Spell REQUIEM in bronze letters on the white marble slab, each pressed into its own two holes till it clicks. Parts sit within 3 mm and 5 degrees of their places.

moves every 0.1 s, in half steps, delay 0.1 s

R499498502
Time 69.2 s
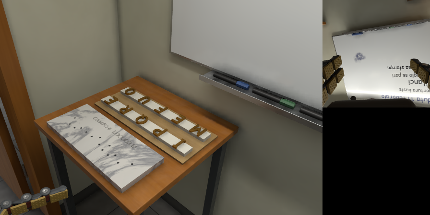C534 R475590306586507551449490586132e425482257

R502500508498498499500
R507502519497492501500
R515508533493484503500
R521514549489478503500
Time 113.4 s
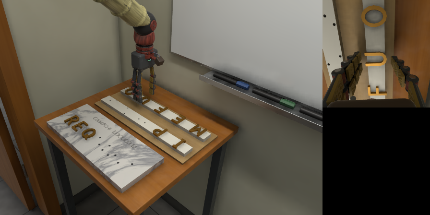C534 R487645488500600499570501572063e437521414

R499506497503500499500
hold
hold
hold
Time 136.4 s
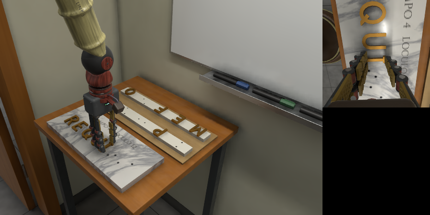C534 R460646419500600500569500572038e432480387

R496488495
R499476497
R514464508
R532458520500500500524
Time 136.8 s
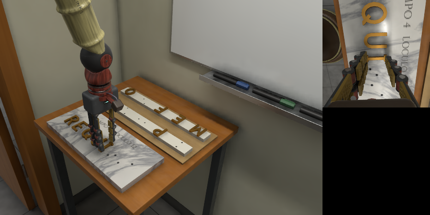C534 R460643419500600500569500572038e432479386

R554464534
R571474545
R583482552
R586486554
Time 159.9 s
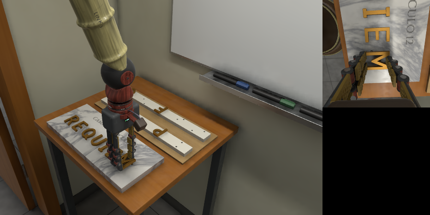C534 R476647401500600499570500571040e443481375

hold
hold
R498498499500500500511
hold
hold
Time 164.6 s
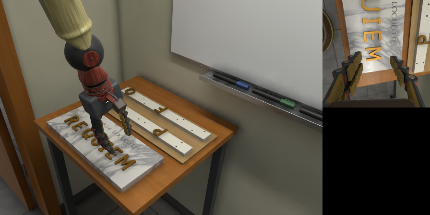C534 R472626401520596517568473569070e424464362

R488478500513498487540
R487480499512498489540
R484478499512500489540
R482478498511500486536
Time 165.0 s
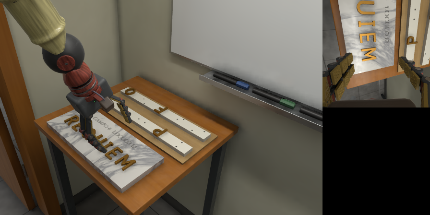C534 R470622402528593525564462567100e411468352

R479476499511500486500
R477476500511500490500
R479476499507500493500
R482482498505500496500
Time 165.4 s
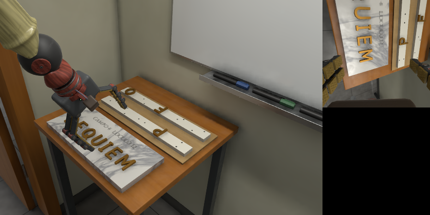C534 R465617402537587532560451563132e394471340

R489490498
R497494498
hold
hold
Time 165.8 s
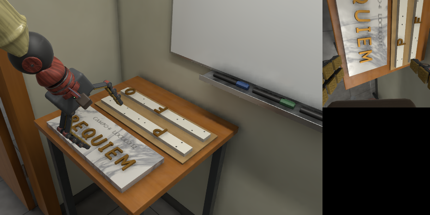C534 R464616402538587533560450563132e392471338

hold
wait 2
R502498497
hold
hold
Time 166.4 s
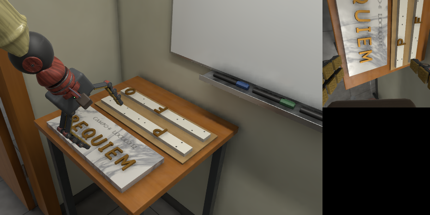C534 R464616402537587533560450563132e392472338

hold
hold
hold
hold
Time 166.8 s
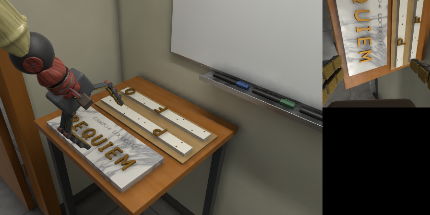C534 R464616402537587533560450563132e392472338

hold
hold
hold
hold
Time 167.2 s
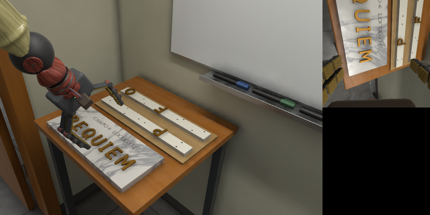C534 R464616402537587533560450563132e392472338

done
